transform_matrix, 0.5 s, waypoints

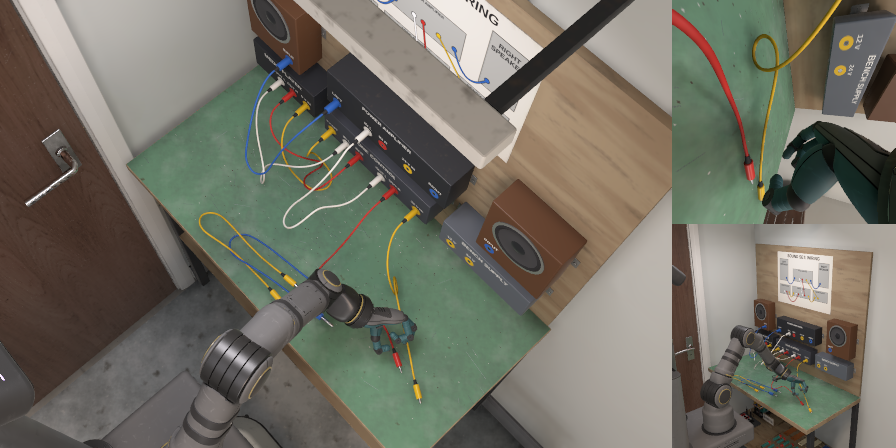R 506 -58 47, -21 -65 -73, 93 -36 5, 15, tips 13 19 91, 14 55 91, 5 36 62. Base. Camera 158 -264 1593, 26 29 -92, 74 -67 0
matrix: 0.297 0.931 -0.211 0.506 0.669 -0.361 -0.650 -0.058 -0.681 0.051 -0.730 0.047; gripper: 0.015; thumb: 0.013 0.019 0.091; index: 0.014 0.055 0.091; middle: 0.005 0.036 0.062
base: 0.000 0.000 0.000

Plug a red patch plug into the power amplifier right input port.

matrix: 0.298 0.932 -0.208 0.506 0.670 -0.360 -0.649 -0.058 -0.680 0.054 -0.732 0.037; gripper: 0.005; thumb: 0.014 0.025 0.089; index: 0.015 0.052 0.091; middle: 0.005 0.037 0.062
